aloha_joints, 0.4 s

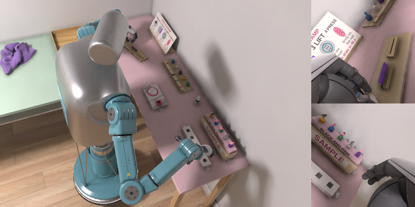R joints -21 54 35 129 56 -76 14, 364 -436 1003, 0 0 -100, 100 0 0, 96, tips 15 -12 123, 24 105 124, 6 106 125. L joints 11 53 12 57 83 -67 -67, 404 596 850, -1 0 -100, -91 42 0, 13, tips 15 -34 124, 21 -62 125, 4 -62 125. Torso joints 365. Base. Camera -157 -846 2213, 30 51 -80, 91 -40 9
[0.194, 0.923, 0.214, 0.990, 1.442, -1.166, -1.162, 0.14, 0.015, -0.034, 0.124, 0.021, -0.062, 0.125, 0.004, -0.062, 0.125, -0.372, 0.939, 0.607, 2.246, 0.984, -1.325, 0.251, 1.00, 0.015, -0.012, 0.123, 0.024, 0.105, 0.124, 0.006, 0.106, 0.125, 0.365, 0.000, 0.000, 0.000]

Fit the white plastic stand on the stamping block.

[0.080, 0.930, 0.227, 1.331, 1.496, -1.296, -1.055, 0.00, 0.016, -0.047, 0.120, 0.020, -0.052, 0.122, 0.004, -0.057, 0.123, -0.372, 0.939, 0.607, 2.246, 0.984, -1.325, 0.251, 1.00, 0.015, -0.012, 0.123, 0.023, 0.106, 0.124, 0.006, 0.106, 0.125, 0.365, 0.000, 0.000, 0.000]
